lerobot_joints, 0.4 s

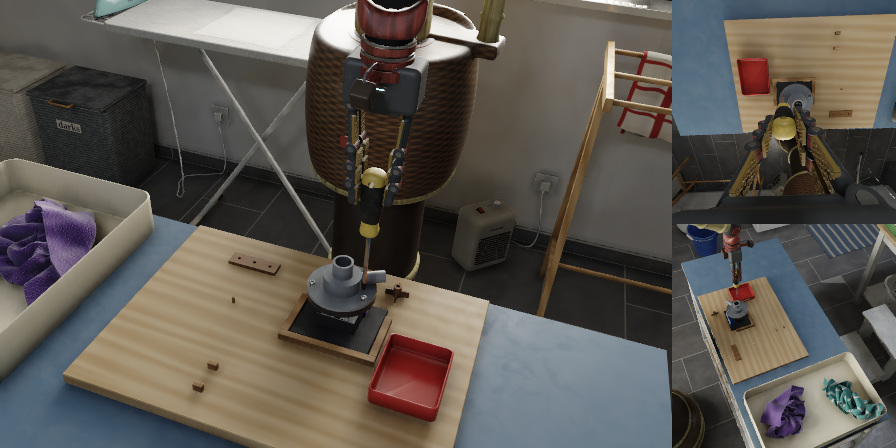R joints -20 19 31 78 -1 52 -166, 618 209 303, -1 -1 -100, 11 -99 1, 31. Torso joints 414. Camera 1292 459 759, -74 -33 -59, -44 90 4
{"j1.pos": -19.8, "j2.pos": 18.9, "j3.pos": 31.2, "j4.pos": 78.3, "j5.pos": -0.6, "j6.pos": 51.9, "j7.pos": -166.2, "grip.pos": 23, "t1.pos": 414.1}

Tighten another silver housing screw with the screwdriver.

{"j1.pos": -19.8, "j2.pos": 20.0, "j3.pos": 32.1, "j4.pos": 78.3, "j5.pos": -0.4, "j6.pos": 50.0, "j7.pos": -148.1, "grip.pos": 0, "t1.pos": 414.0}
